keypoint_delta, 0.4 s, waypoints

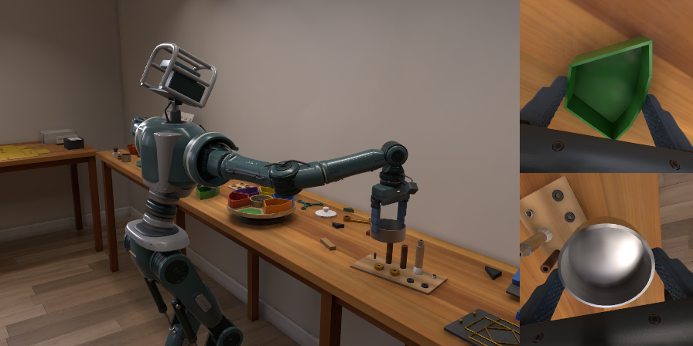R 367 482 1285, 0 100 0, -82 0 -58, 97. L -249 629 2162, 0 100 0, 79 0 -62, 85. Base. Camera 1530, 0 25 97, 100 0 0

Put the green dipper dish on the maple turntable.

R500499500492501495508501506 L500480499492500506508500494
